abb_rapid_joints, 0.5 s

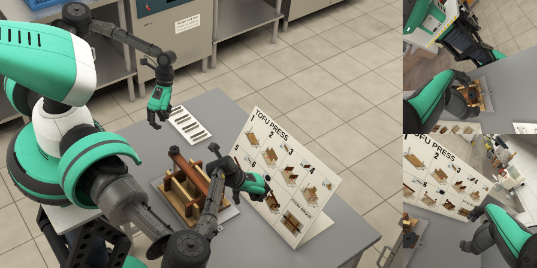R joints 60 85 -75 130 43 -64 71, 411 -311 239, 0 0 -100, 97 -25 0, 56, tips 15 11 124, 24 82 125, 7 82 125, -9 40 66, -21 39 59. L joints 101 48 -111 107 120 -74 -111, 371 129 252, 26 -6 -96, 90 37 22, 56, tips 15 -11 124, 24 -82 125, 6 -83 125, -10 -40 66, -22 -39 60. Torso joints 439. Base. Camera -219 -974 1409, 40 59 -70, 83 -56 1
T_ROB_R: MoveAbsJ [60.2,85.2,-75.0,130.2,43.2,-64.4,71.0], vmax, fine, tool0;
T_ROB_R: g_MoveTo 56.1;
T_ROB_R: Set_thumb [14.7,10.9,123.8];
T_ROB_R: Set_index [23.9,81.7,125.1];
T_ROB_R: Set_middle [6.5,82.3,125.5];
T_ROB_R: Set_ring [-9.5,40.2,65.8];
T_ROB_R: Set_little [-21.2,39.0,59.3];
T_ROB_L: MoveAbsJ [101.2,47.8,-111.3,107.3,119.9,-73.9,-111.2], vmax, fine, tool0;
T_ROB_L: g_MoveTo 55.9;
T_ROB_L: Set_thumb [15.1,-11.4,124.4];
T_ROB_L: Set_index [23.7,-82.0,125.0];
T_ROB_L: Set_middle [6.3,-82.6,125.1];
T_ROB_L: Set_ring [-10.2,-40.3,66.2];
T_ROB_L: Set_little [-21.7,-38.7,59.6];
Set_torso [439.1];
Set_base [0.0,0.0,0.0];

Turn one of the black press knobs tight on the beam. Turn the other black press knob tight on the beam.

Stop;
